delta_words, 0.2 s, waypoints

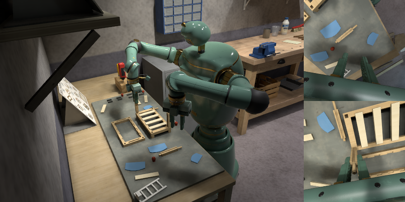R -137 626 1149, 0 100 1, 41 1 -91, 15. L 74 563 784, 0 100 0, 90 0 -44, 32. Base. Camera 763, -3 48 87, 100 7 0

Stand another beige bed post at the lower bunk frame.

R down 5 away 1 close 15 L right 0 B500500500
